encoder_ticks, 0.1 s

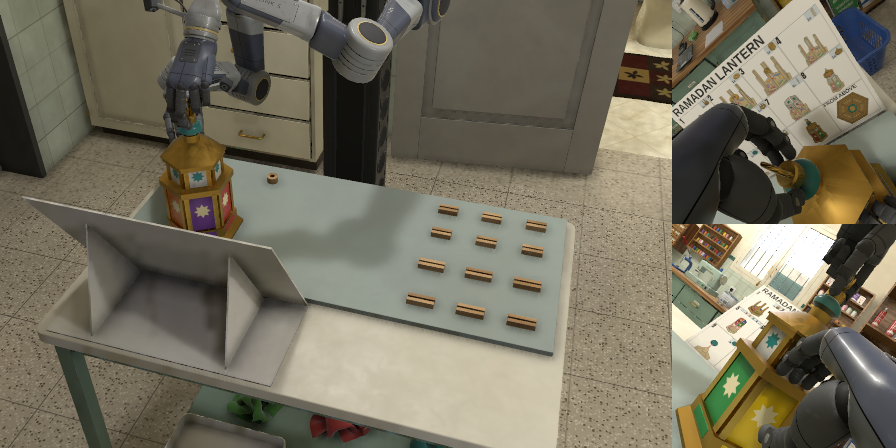R joints 69 5 -60 112 63 -52 -51, 510 -123 970, 59 41 -70, 57 40 72, 51, tips 14 14 124, 21 80 126, 4 80 126, -12 80 122, -27 82 109. L joints -10 92 -63 59 42 -99 62, 585 -83 1112, 0 0 -100, -99 -11 0, 28, tips 14 -25 124, 23 -68 125, 6 -69 126, -10 -40 66, -21 -39 60. Torso joints 570. Base. Camera 1598 582 1813, -73 -27 -63, -35 94 1
2837,2103,1370,3325,2764,1451,1463,51,14,14,124,21,80,126,4,80,126,-12,80,122,-27,82,109,1939,3100,1328,2718,2527,918,2755,28,14,-25,124,23,-68,125,6,-69,126,-10,-40,66,-21,-39,60,570,0,0,2048

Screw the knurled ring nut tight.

2832,2110,1367,3316,2752,1447,1477,36,15,14,124,20,79,125,5,64,121,-12,80,122,-27,82,109,1914,3117,1302,2684,2526,893,2813,30,15,-24,124,23,-69,125,6,-69,126,-10,-40,67,-21,-39,60,569,0,0,2048
